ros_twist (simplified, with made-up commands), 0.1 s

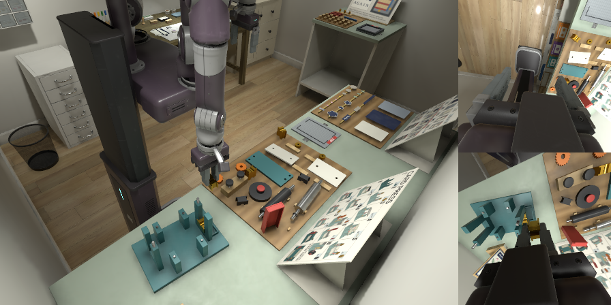R -50 -366 1059, 1 0 -100, 99 -15 1, 23. L 413 -43 1231, 0 0 -100, 0 -100 0, 94. Base. Camera -410 -769 1679, 53 49 -69, 71 -70 5

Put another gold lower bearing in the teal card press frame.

right_twist: {linear: {x: 0.000, y: 0.000, z: 0.000}, angular: {x: 0.00, y: 0.00, z: 0.00}}
right_gripper: {position: 0.000}
left_twist: {linear: {x: 0.000, y: 0.000, z: 0.000}, angular: {x: 0.00, y: 0.00, z: 0.00}}
left_gripper: {position: 0.094}
cmd_vel: {linear: {x: -0.273, y: 0.007}, angular: {z: 0.01}}
